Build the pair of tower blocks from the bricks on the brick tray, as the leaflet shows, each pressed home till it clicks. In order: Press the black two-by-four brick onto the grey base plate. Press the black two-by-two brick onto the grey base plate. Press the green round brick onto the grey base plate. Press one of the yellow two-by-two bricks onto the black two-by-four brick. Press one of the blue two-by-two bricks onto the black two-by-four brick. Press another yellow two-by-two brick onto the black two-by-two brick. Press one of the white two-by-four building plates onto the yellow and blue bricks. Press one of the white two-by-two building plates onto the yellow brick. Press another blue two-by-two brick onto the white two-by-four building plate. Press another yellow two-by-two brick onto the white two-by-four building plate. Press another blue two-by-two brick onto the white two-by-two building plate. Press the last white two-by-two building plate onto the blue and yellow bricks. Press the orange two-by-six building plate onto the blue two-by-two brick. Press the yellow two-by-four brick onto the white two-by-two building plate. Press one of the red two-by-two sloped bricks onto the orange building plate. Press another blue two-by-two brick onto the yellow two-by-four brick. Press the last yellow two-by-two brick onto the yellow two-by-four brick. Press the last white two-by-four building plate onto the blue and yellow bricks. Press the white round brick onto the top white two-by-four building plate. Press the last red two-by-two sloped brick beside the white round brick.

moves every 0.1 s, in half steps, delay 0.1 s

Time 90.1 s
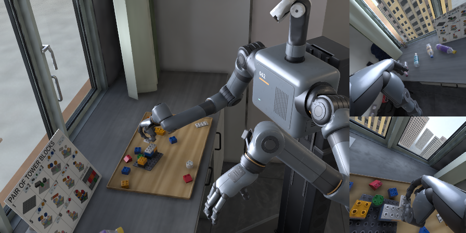C535 R447790607500600500433500574007t517528608i525560610m506544567r487541560e545747629 L521706431499600501591500541096t517513622i529394623m506393625r482393621e616712433

R480504399498488501500
R482510412500488500500
R485516430500492500500
R489524464500496500500
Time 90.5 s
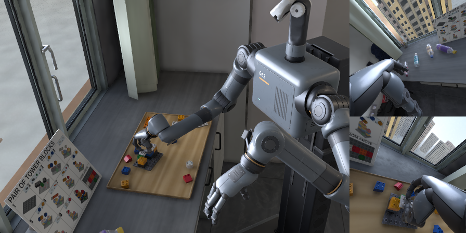C535 R443792588500600500427500569007t517528608i525560610m506544567r487541560e538747620 L521706430499600501591500541096t517513622i529394623m506393625r482393621e616712433

R494526495
R497516507
R499506506498498501500
hold
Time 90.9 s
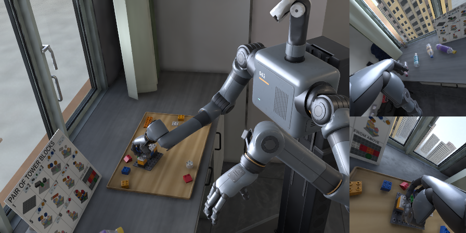C535 R442796588500600500427500568007t517528608i525560610m506544567r487541560e537748619 L521706431499600501591500541096t517513622i529394623m506393625r482393621e616712433

R500500500500500500500
R500500500
R499504506500502503500
R498506511501502504500
